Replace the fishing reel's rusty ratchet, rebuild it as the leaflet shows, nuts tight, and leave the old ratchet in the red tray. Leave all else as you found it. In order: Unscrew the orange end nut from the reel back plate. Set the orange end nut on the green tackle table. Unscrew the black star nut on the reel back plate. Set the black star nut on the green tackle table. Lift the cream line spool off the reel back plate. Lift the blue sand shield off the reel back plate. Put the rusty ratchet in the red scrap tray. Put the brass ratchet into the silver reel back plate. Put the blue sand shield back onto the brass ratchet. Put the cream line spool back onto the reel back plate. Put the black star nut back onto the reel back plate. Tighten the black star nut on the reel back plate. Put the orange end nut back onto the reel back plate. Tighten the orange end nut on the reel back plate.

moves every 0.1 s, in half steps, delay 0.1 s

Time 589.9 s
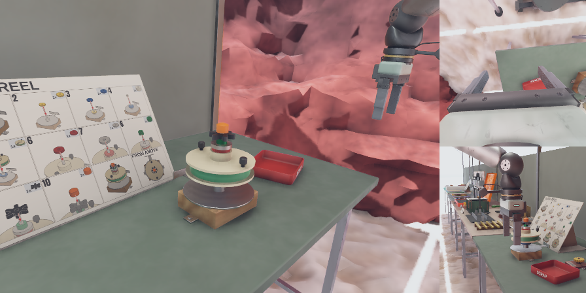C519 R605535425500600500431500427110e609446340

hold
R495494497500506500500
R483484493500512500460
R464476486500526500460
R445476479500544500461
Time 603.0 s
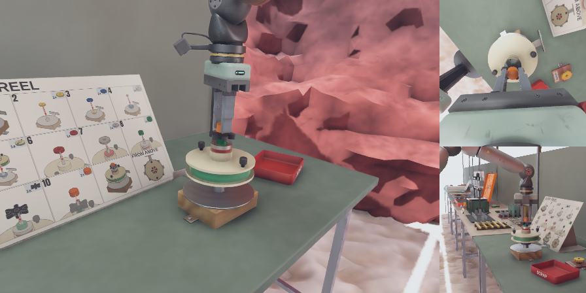C519 R502539385500600500440500580023e565451327

R500500500500390500500
R500500500500392500500
R500500500500392500500
R501500498500392500500
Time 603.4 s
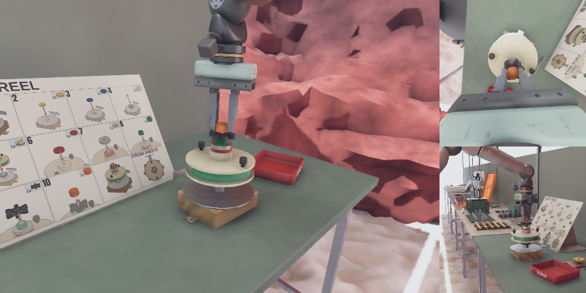C519 R502539385500600500400500508023e568451331

R501500498500392500500
R501500498500390500500
R501500498500390500500
R500500500500390500500
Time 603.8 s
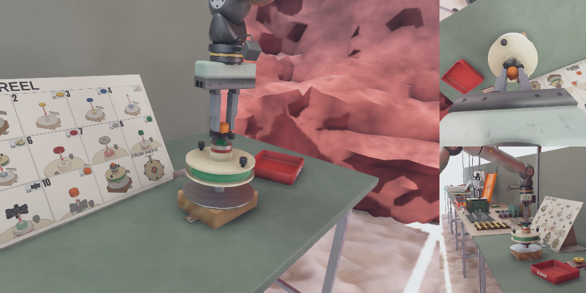C519 R502539385500600500427500432023e571452335

R500500500500392500500e521508524
R500500500500392500500
R500500500500392500500
R500500500500392500500
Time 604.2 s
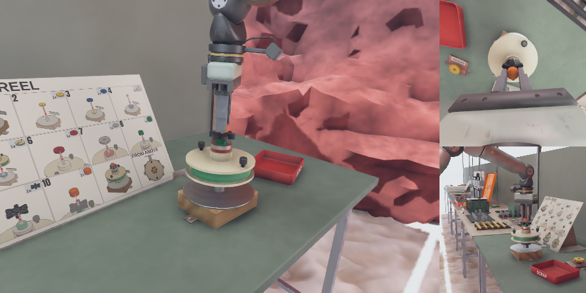C519 R502539386500600500502500400023e575453340

R500500500500390500500
R500500500500390500500
R500500500500390500500
R500500500500392500500
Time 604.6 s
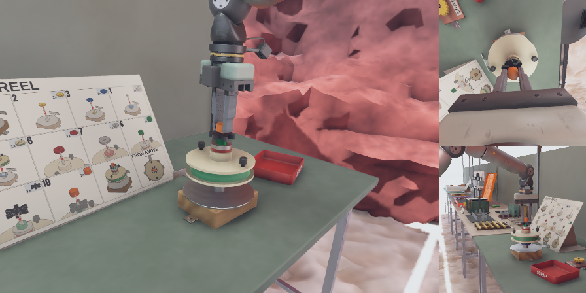C519 R502539386500600500576500435023e579455345

R500500500500392500500
R500500500500392500500e520518530
R500500500500392500500
R500500500500390500500
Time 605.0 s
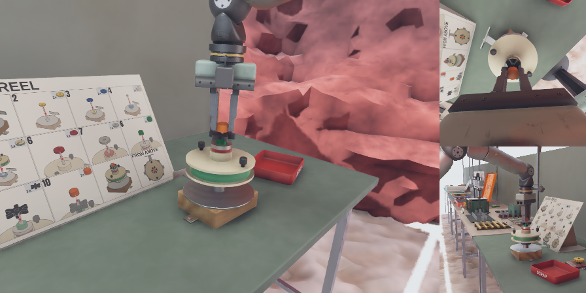C519 R502539386500600500599500512023e583459350

R500500500500390500500
R500500500500398500500
R500500500500438500500
R500500500500480500500
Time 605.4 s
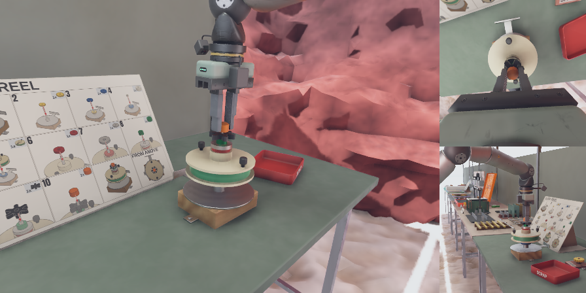C519 R502539386500600500563500578023e585462355

hold
hold
R500500500500500500510
hold
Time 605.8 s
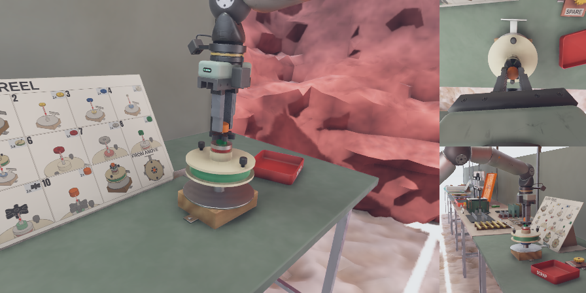C519 R502539386500600500560500580026e585462355

hold
hold
R500500500500524500500
R500500500500570500500
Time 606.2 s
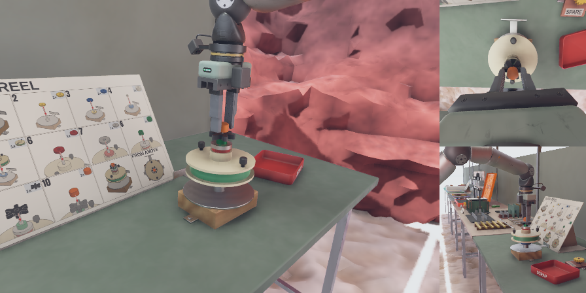C519 R502539386500600500566500575033e585462354

R498500499500600500500
R500500500500608500500
R500500500500608500500
R500498500500608500500e486486480
